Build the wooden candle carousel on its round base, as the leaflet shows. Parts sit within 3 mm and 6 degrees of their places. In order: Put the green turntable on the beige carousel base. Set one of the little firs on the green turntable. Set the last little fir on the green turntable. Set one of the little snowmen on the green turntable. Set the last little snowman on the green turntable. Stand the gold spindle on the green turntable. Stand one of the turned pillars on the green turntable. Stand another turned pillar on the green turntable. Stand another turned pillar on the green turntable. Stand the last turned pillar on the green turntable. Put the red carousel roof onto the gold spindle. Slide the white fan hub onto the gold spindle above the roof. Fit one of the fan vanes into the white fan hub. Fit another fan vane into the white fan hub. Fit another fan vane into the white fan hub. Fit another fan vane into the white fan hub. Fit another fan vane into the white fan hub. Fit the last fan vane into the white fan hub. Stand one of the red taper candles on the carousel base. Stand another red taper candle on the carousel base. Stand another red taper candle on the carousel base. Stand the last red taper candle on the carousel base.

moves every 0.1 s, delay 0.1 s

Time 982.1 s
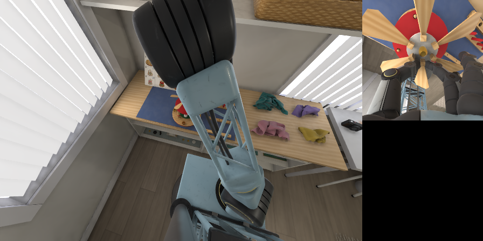C559 R514664391507600499596493526007t500484676i530596676m500514678r470594676e502523301

hold
hold
hold
hold
R500500500500501500500
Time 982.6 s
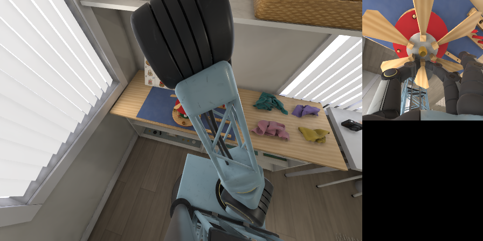C559 R514664391507600499597493523007t500484676i530596676m500514678r470594676e501523301

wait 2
R500500500
Rt500506498i500499500m500491497
R500499500t500501499i500499500m500498499
Rt500499500i500501500m500501500
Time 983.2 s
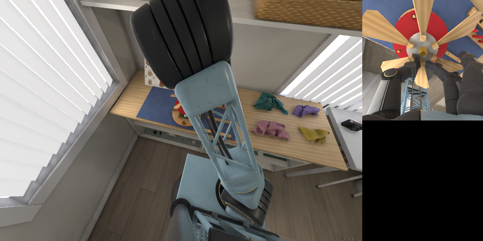C559 R513664391507600498597493523008t500484676i530594676m500515678r470594676e501523301

Ri500501500
Rt500499500
Rt500499500m500501500
R500498500t500496500m500503500
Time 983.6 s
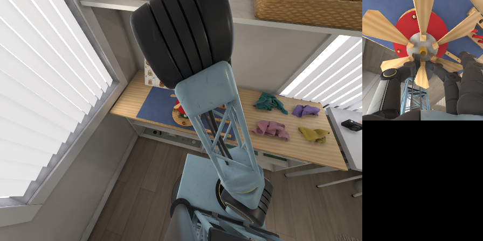C559 R513664391507600498597493523011t500482676i530596676m500516678r470594676e501523301

R500495500t500492500i500512494m500507500r500513494
R501491500500501500500t500494500i500517490m500505500r500520489
R503486501500503500500i500520487r500522486
R508483502498507500500i500515489r500514490
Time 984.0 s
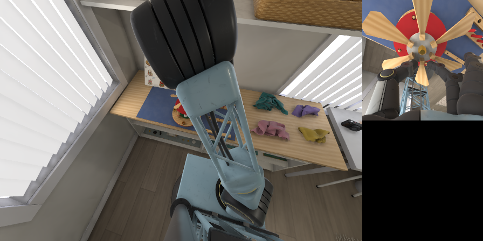C559 R514660391507600498598493521023t500476676i530611667m500522678r470612667e502522300

R519486506496517500500i500512491r500511491
R529490511493526500500i500508494r500507494
R538494514491534501500e500518532
R544496515490539502500e504521539
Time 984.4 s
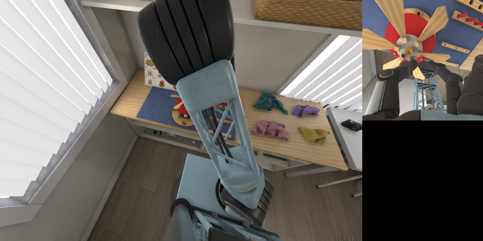C559 R525655394504599487599494485023t500476676i530624657m500522678r470623658e503526307

R546498514490541504500r500501499e512521543
R547501514491541506500r500501499e520520543
R547505513492541507500i500501499
R547508512493540508500
